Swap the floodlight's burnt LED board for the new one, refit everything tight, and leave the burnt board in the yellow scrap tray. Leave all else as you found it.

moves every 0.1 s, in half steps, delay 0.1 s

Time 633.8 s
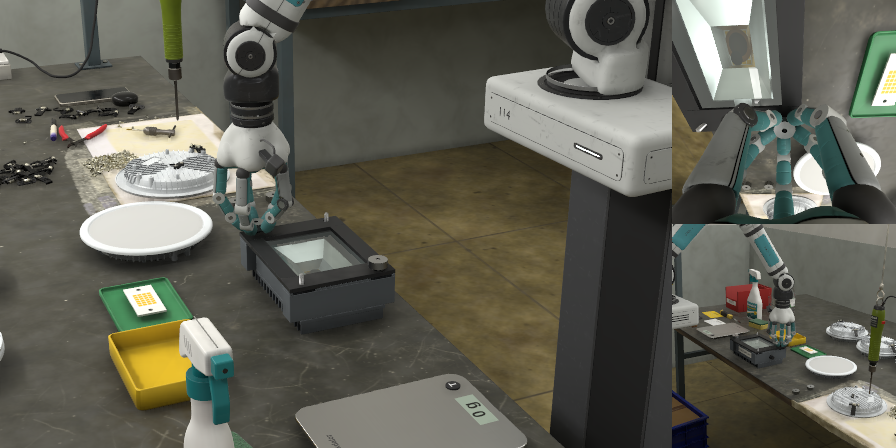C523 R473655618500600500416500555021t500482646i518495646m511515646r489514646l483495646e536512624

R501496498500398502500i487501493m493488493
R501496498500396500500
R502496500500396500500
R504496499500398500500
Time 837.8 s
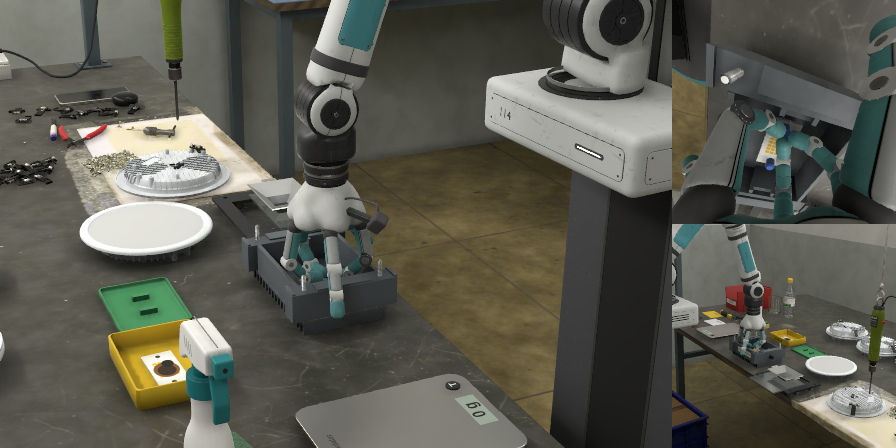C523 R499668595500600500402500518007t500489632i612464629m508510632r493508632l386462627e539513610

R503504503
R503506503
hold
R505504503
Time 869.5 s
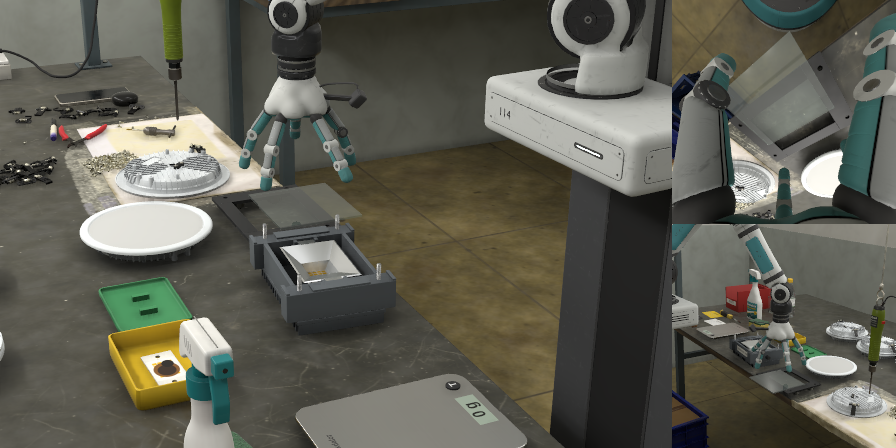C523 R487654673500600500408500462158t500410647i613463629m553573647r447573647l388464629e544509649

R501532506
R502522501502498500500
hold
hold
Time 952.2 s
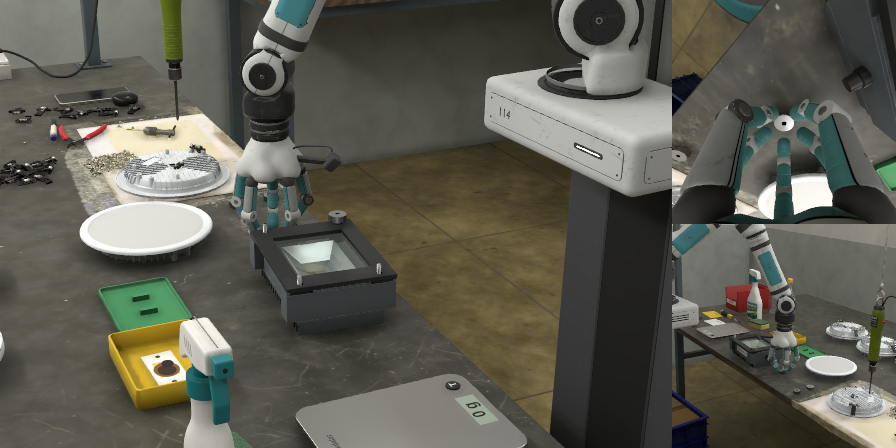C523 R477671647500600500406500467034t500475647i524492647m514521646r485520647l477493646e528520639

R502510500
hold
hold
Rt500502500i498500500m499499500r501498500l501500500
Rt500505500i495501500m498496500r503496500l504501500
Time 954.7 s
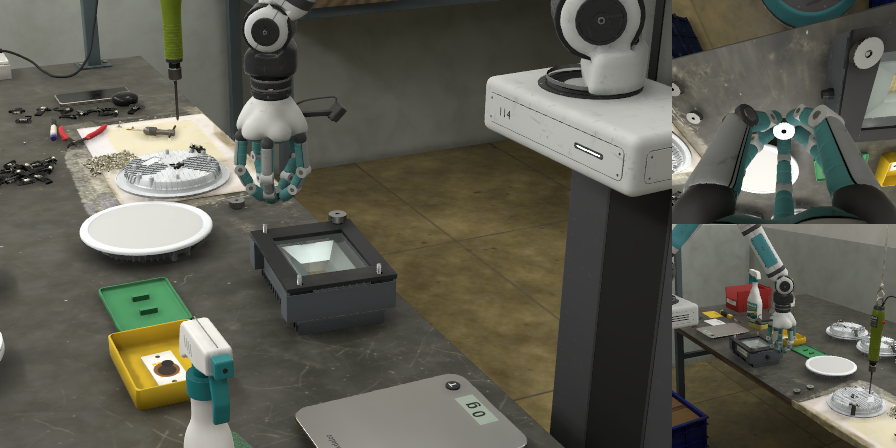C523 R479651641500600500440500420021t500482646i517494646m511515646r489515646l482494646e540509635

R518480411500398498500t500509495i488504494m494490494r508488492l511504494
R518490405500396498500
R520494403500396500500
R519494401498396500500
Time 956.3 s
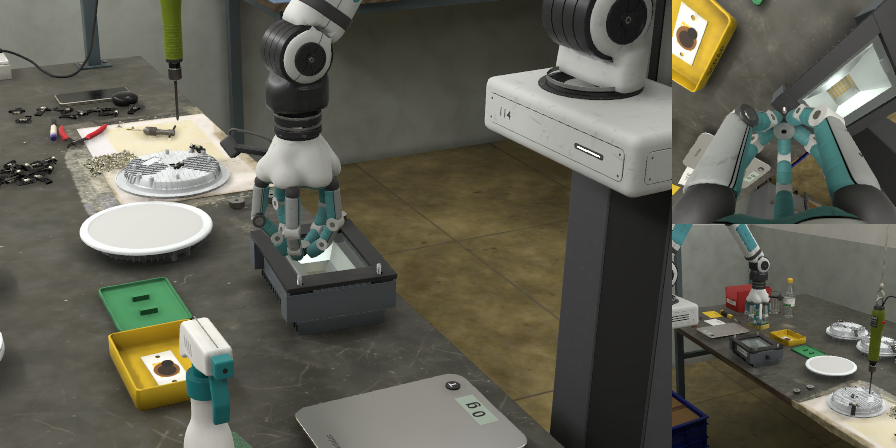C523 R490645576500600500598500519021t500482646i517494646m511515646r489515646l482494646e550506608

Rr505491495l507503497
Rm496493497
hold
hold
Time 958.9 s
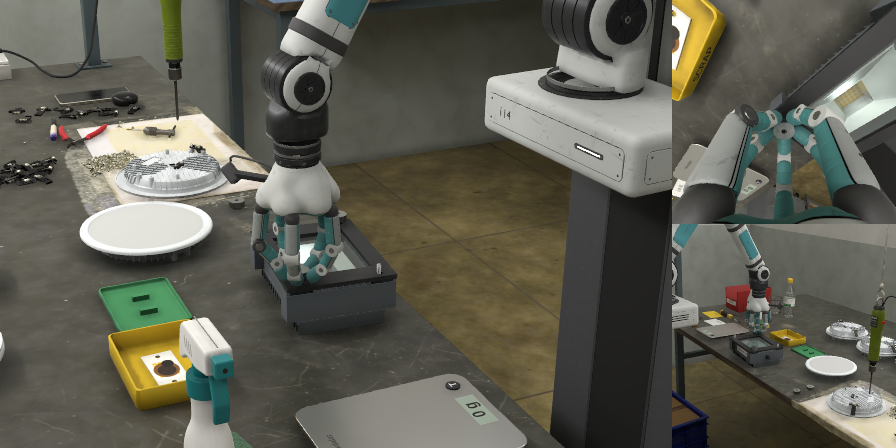C523 R490654577500600500598500518021t500482646i518494646m511515646r489515646l482494646e545510605

Rt500507497i492503496r506490495
Ri491503495m495492495r506489494l508504496
hold
R500498502500502500500
R500498502500514500500
R500500502500530500500
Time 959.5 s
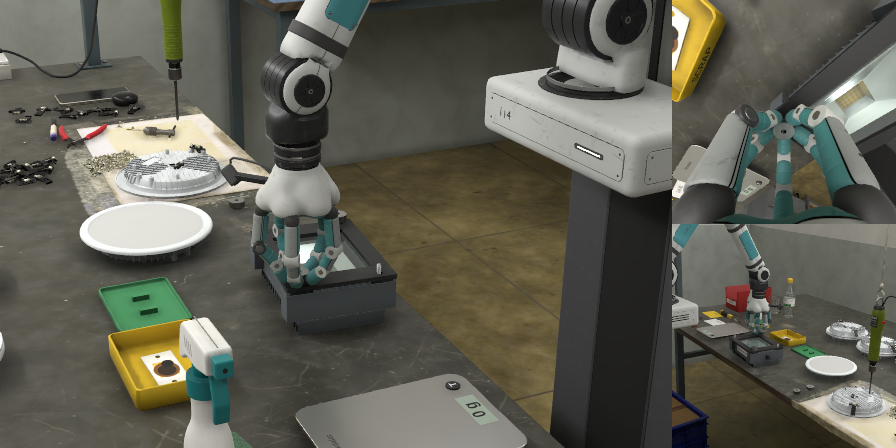C523 R490655577500600500598500518021t500482646i517494646m511515646r489515647l482494646e544510605

R500500502500560500500i493504496m496494496r506490494l507503496
R500498502500588500500i492504496m495493496r506489494l508503496
R500498502500602500500t500508496i491504495m494491495r507488493l510504495
R500500502500604500500t500509495i489505494m493490494r508487492l511504494
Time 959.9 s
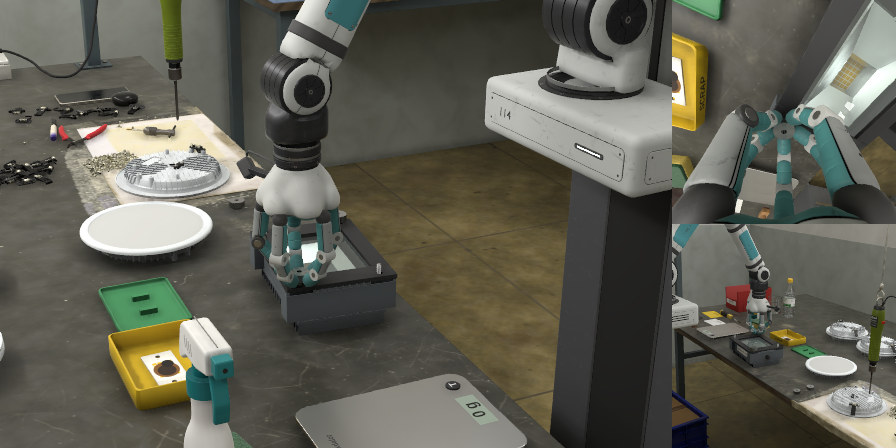C523 R490655577500600500599500484021t500482646i517494646m511515646r489515647l482494646e544511605

R500500502500604500500
R500498502500604500500
R500498502500604500500
R500500502500604500500
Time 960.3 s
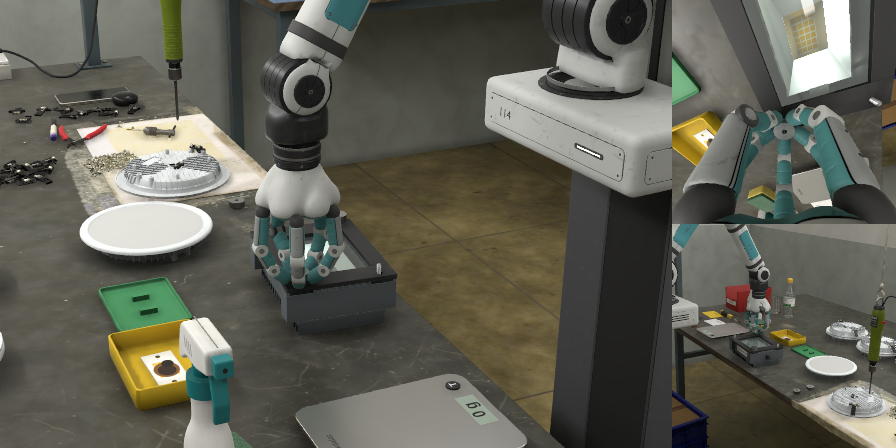C523 R490655577500600500550500414021t500483646i517494646m511515646r489515646l483494646e544511605

R500500502500604500500
R500498502500604500500
R500498502500604500500
R499500502500604500500
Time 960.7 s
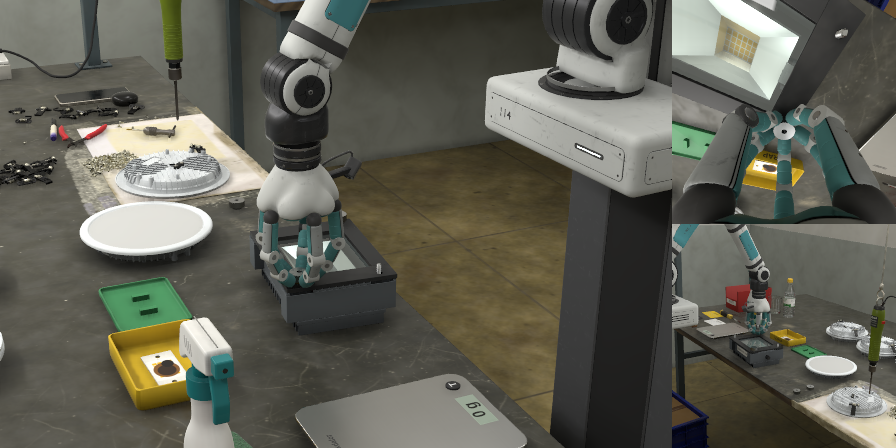C523 R490655577500600500474500403021t500483646i517494646m511515646r490515646l483494646e544511605

R499500502500604500500
R500498502500604502500
R500498502500602502500
R499500502498602500500
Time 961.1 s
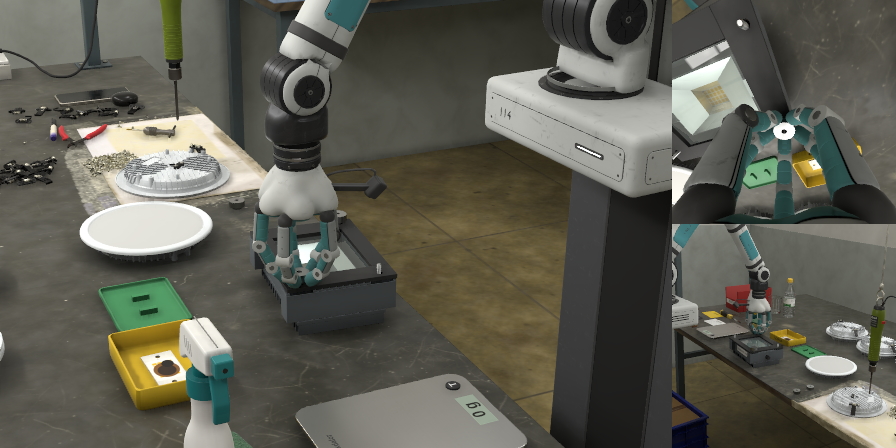C523 R490655577500600500413500450020t500482646i517494646m511515646r490515646l483494646e544511605

R499500502498604500500
R499498502500604500500
R499498502500604500500i489506493r506487492l509504495
R501500504500604500500
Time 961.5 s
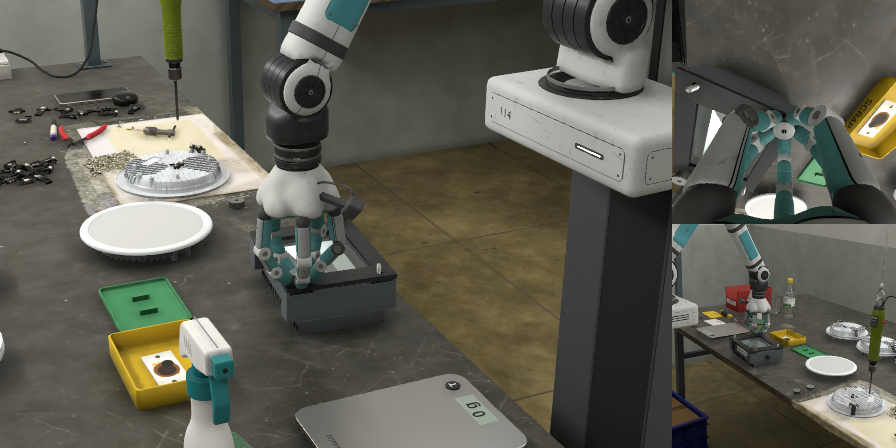C523 R490655576500600500403500526020t500482646i517494646m511515646r490515646l483494646e544511605

R501500504500604500500
R501498504500604500500
R501498504500604500500
R501500504500604502500
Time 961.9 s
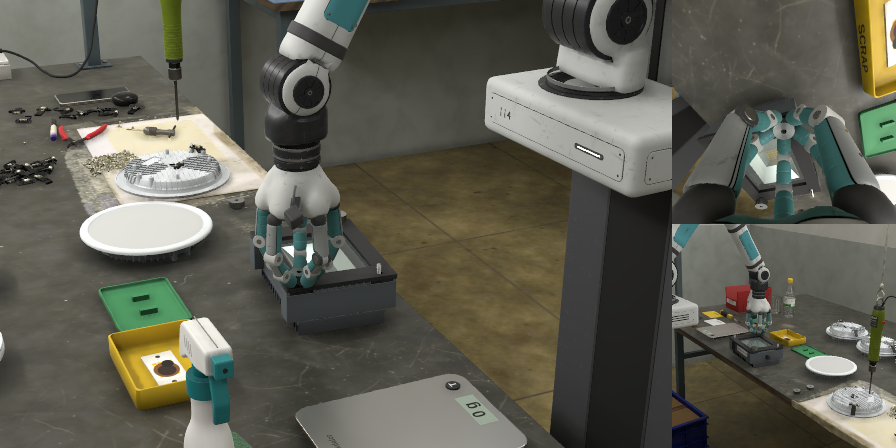C523 R490655576500600500450500587020t500482646i517494646m511515646r489515646l482494646e544511605

R501500504500604502500
R501498504500604500500
R501498504500604500500
R500500502500576500500
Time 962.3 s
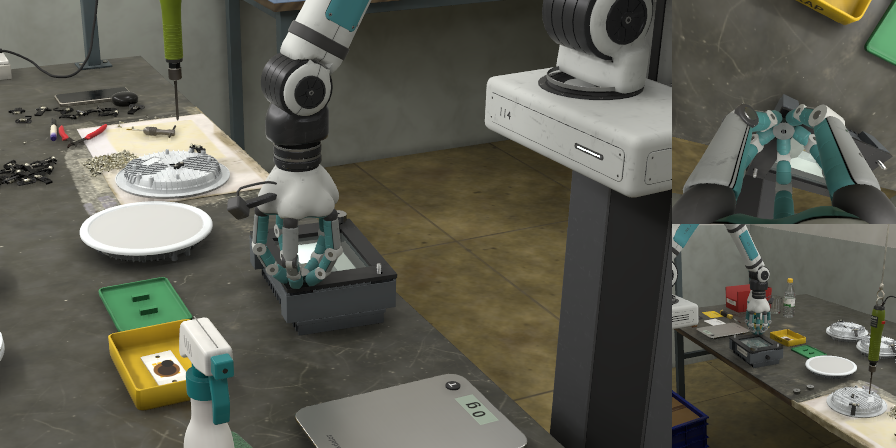C523 R490655577500600500527500596020t500482646i517494646m511515645r489515646l482494646e544511605

R500500502500534500500
Rt500510495i489504494r508487492l510504495
hold
Rt500509495i490504495m494491495r507488493
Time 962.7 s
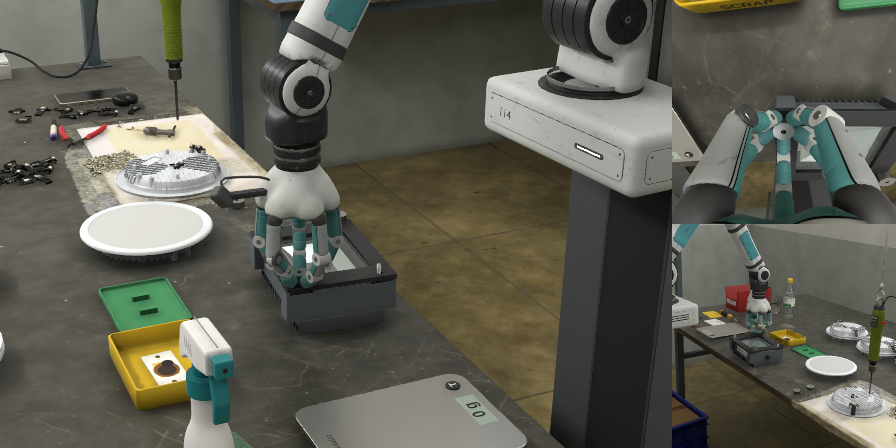C523 R490655577500600500558500582020t500482646i517494646m510515645r489515646l482494646e544511605

Rt500504498i495502498m497496498r504494497l505502498
R500498502500498500500t500499500i500501500m500499500r500500501l500501500
R500498502500490500500i501500500m500501500r500501500l499500500
R500500502500480500500r500500499
R501500504500454500500t500499500i501500500m501500500r500500499l499500500
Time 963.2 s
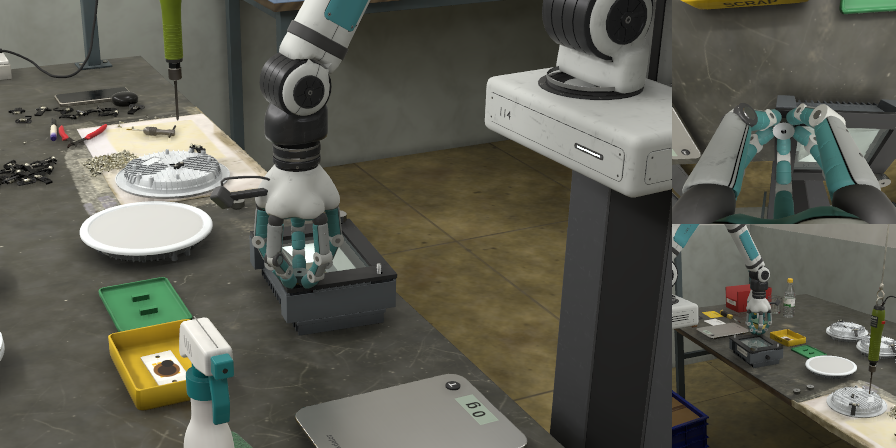C523 R490655577500600500555500583023t500481646i518494646m511516646r488516647l481493646e544511605

R501500504498422500500i501499499m502501499r499501499l499500499
R500498502498402500500t500496499i504499499m503503499r497504499l496499499
R500498502500396500500t500496500i503499500m502503500
R500498502500396500500r498503500
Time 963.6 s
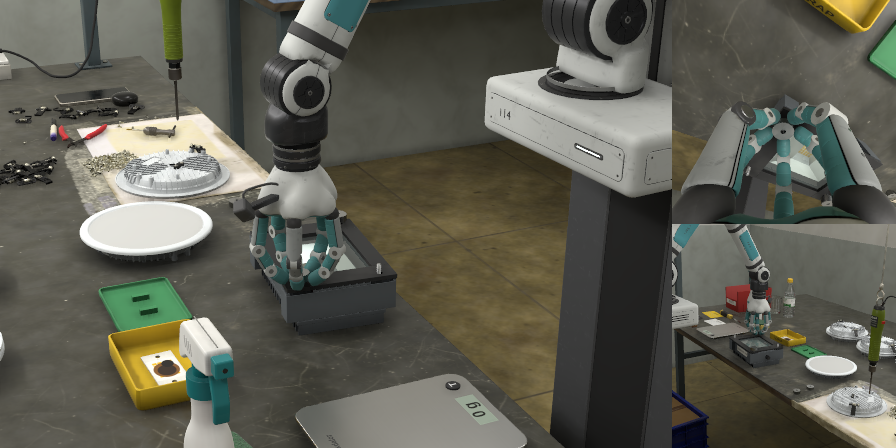C523 R490655577500600500496500600028t500478646i520493645m513518645r486518646l479492646e544511605

R502498501500396500500i502499501m501501501l499500501
R500496502500396500500m501501501r500501501
R500498502500396500500i502499501l500500501
R500498502500396500500t500499500
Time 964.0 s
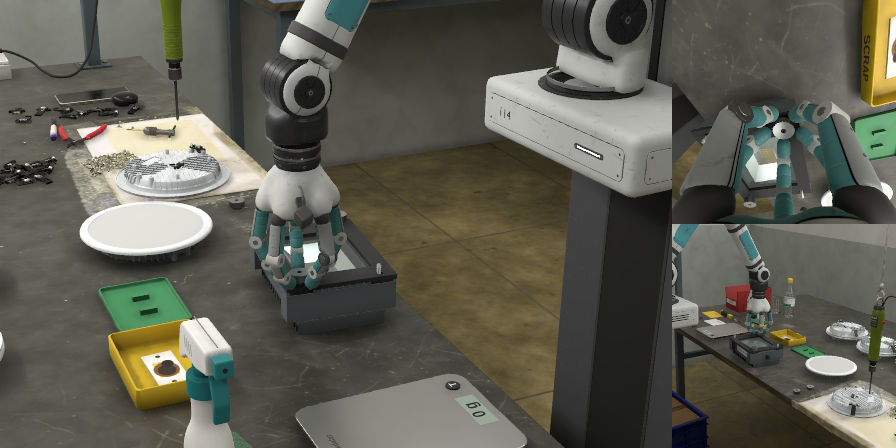C523 R490655577500600500433500574033t500476646i522493646m514519646r485520646l477492646e544511605

R500498502500396500500m501501500
R500498502500396500500
R500498502500396500500
R500498502500396498500
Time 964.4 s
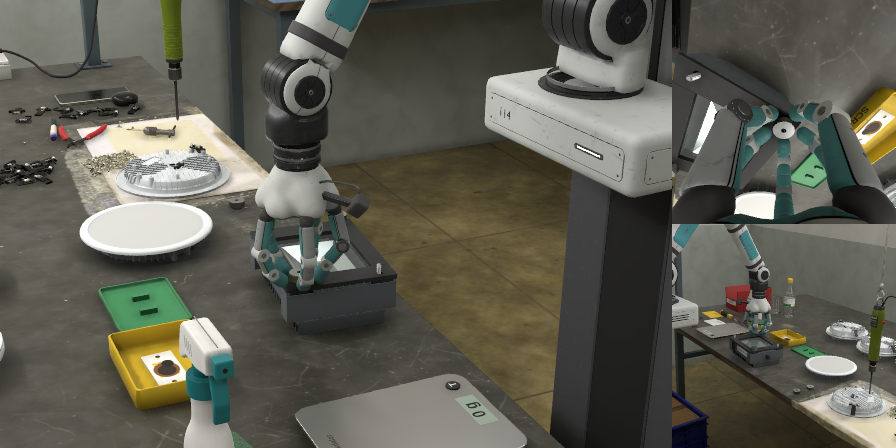C523 R490655577500600500400500495035t500475646i524492647m515520646r485521647l476492647e544511605

R500498502500396498500
R500498502500396500500
R503498503500396500500
R502498501500396500500
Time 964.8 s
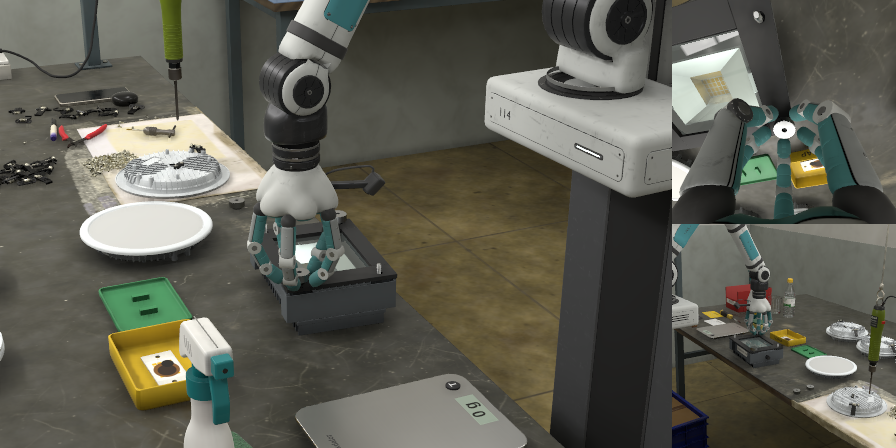C523 R490655577500600500433500425035t500475646i524492647m515521646r485521647l476492647e544511605

R500498502498396500500
R500498502498396500500
R500498502500396500500
R500498502500396500500
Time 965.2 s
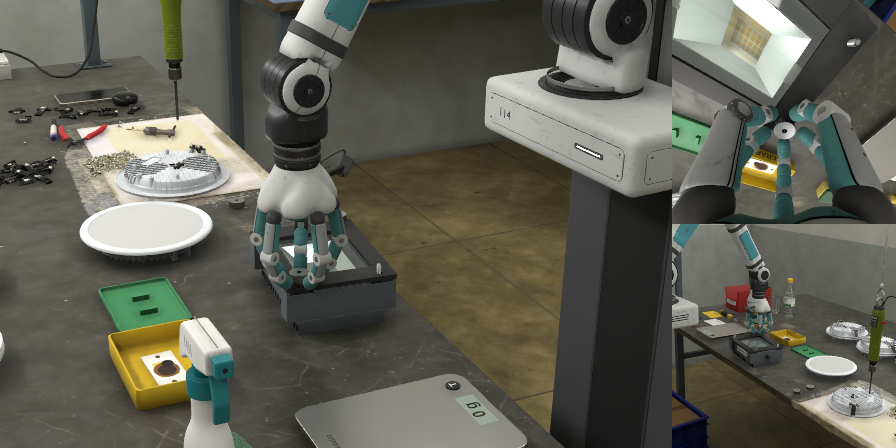C523 R490655577500600500506500400035t500475646i524492647m515521646r485521647l476492647e544511605

R500498502500396500500
R500498502500396500500
R502498501500396500500
R502498501500396500500
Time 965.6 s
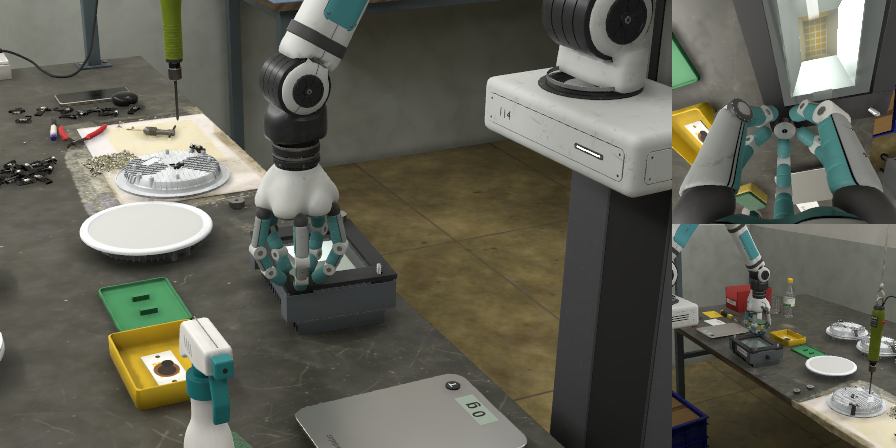C523 R490655577500600500575500434035t500475646i524492647m515521646r485521647l476492647e544511605

R500496502500396500500
R500496502498396500500
R501498504498412500500
R501500504500452500500
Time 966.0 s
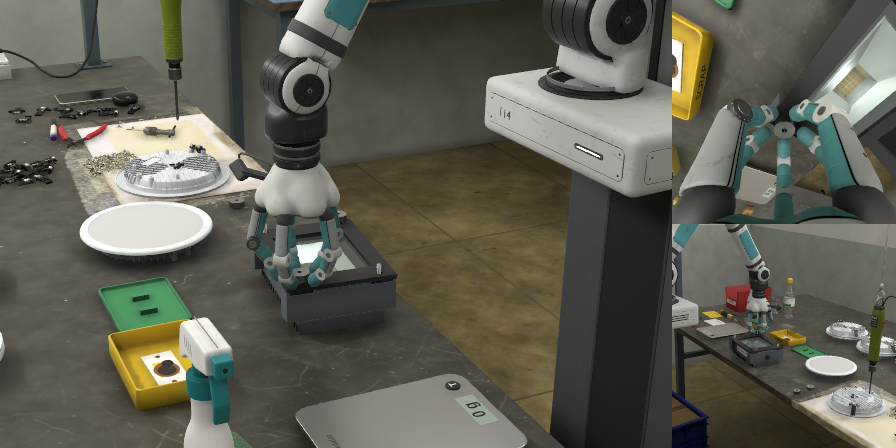C523 R490655577500600500600500506035t500475646i524492647m515521646r485521647l476492647e544510605

R500498502
hold
hold
Rt500503500i497501500m499498500r502498500l503501500
R502498501t500505500i495502500m497496500r503496500l505502500
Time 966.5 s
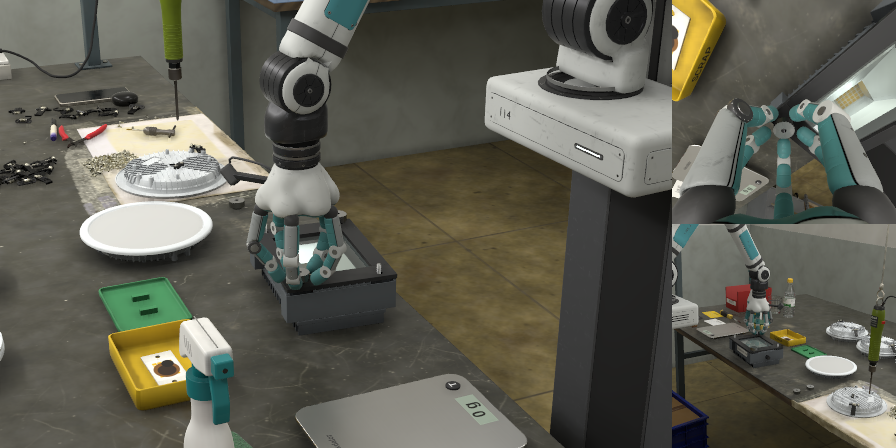C523 R490655577500600500598500519035t500475646i524492647m515521646r485520647l476492647e544510605

R502498501500502500500l505502500
R500500502500506500500t500505500i495502500m497496500r503496500l505502500
R500500502500522500500t500505500i495502500m497496500r503496500l505502500
R500498502500542500500t500503500i498501500m498498500r502498500l501500500
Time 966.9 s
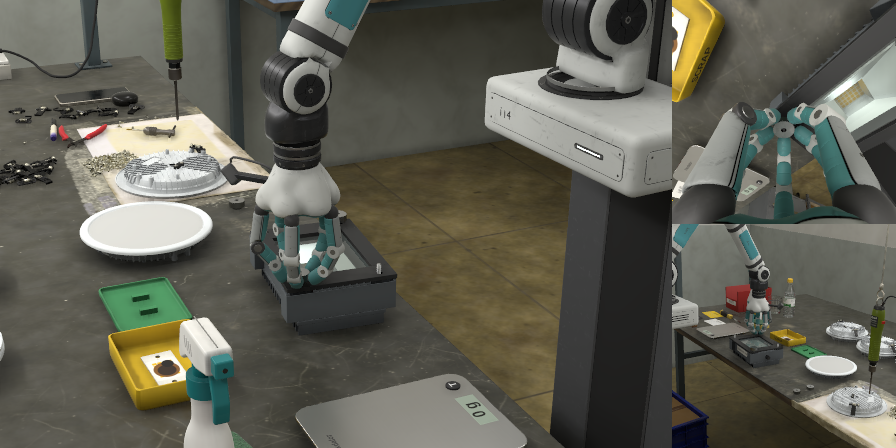C523 R490655577500600500599500517025t500480647i519494647m512517647r488517647l481494647e544510605

R502498501500568500500t500503498i494502496m497496497r503495497l506501496
R502500501500590500500t500506496i490504494m494492494r505491494l511502494
R500500502500600500500i490504494r505491494l511503494
R500498502500604502500t500508495i488505493m493492494r506491494l513503493
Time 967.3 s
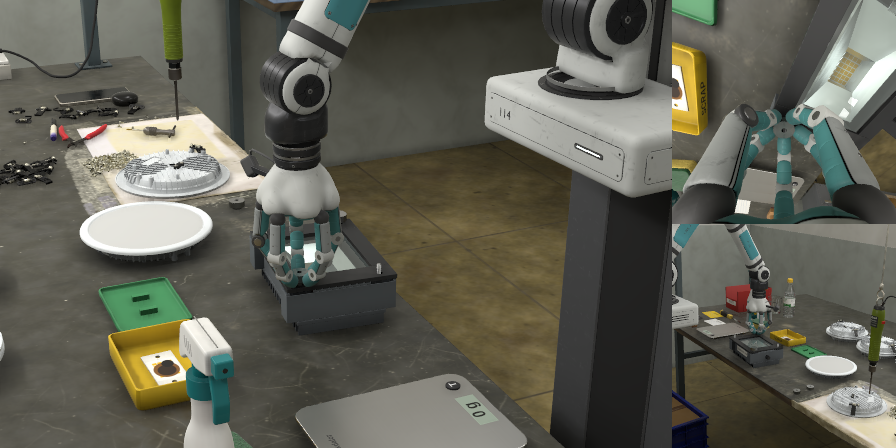C523 R490655576500600500597500478022t500481647i518494647m512515647r489515647l482495647e544511605

R500498502500604502500i487505493m492491494r507490494l514503493
R500496502500602500500t500508496
R500496502498602500500
R500498502498604500500
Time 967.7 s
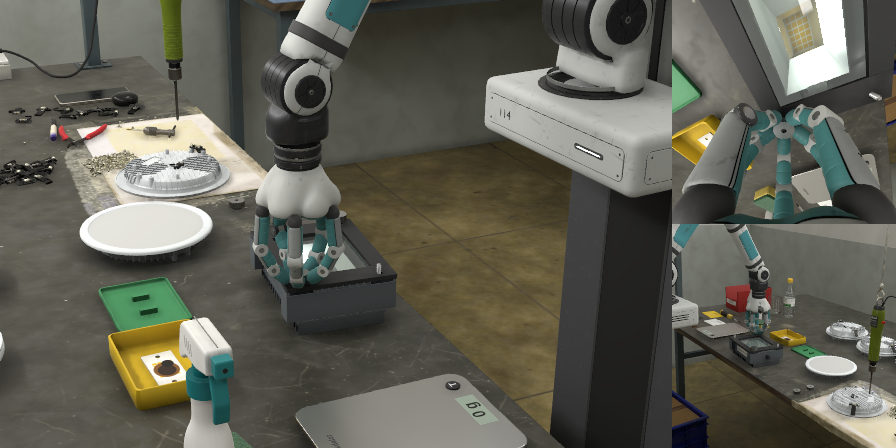C523 R490655577500600500545500411021t500482646i517494646m511515646r489515646l483495646e544511605

R500496502500604500500
R500496502500602500500
R500498502500602500500
R500496502500602500500
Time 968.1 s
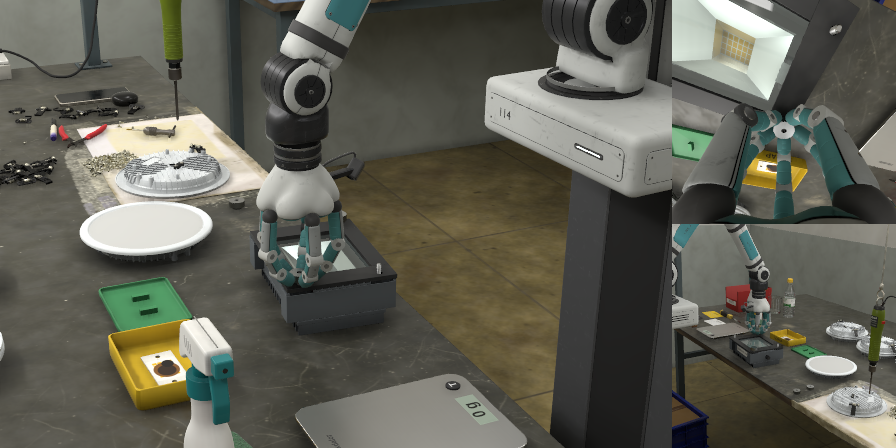C523 R490655576500600500469500405021t500482646i517494646m511515646r489515646l483495646e544510605

R500496502500602500500
R500498502500604500500m491492494l514502493
R500498502500604500500
R500496502500602500500
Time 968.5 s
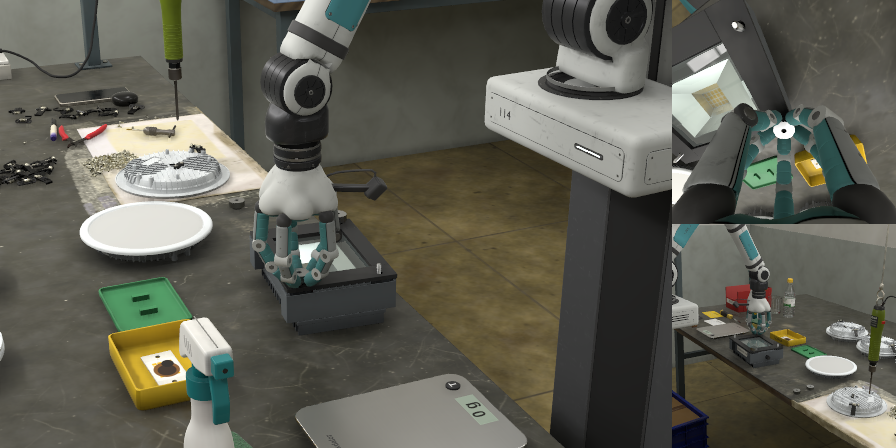C523 R490655576500600500416500445021t500482646i517494646m511515646r489515646l483495646e544511605

R500496502498602500500
R500498502498604500500
R500498502500604500500
R500496502500602500500
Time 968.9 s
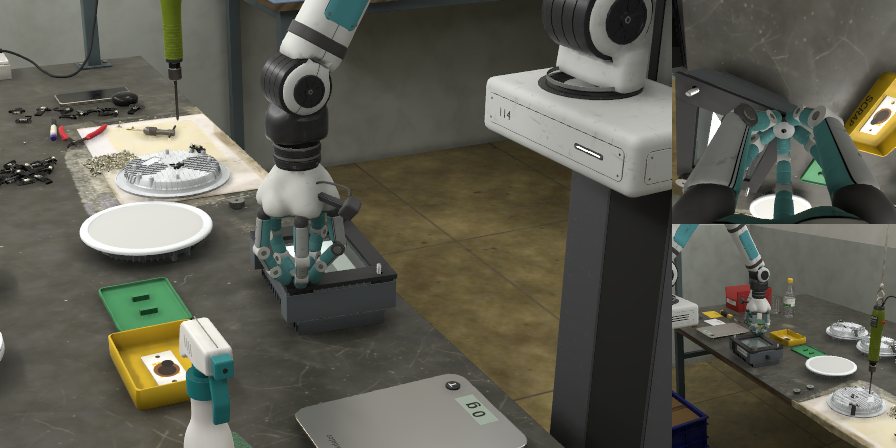C523 R490655576500600500405500530021t500482646i517494646m511515646r489515646l483494647e544511605

R500496502500602500500
R500498502500602500500
R500498502500602500500
R500496502500604502500
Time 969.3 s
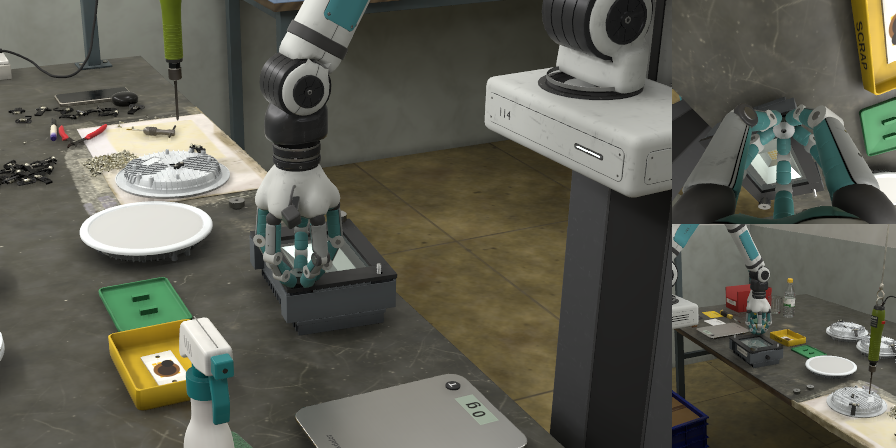C523 R490655576500600500445500583021t500482646i517494646m511515646r489515646l483494647e544511605

R500496502500604502500
R500498502500602500500
R500498502500600500500
R502496501500572500500
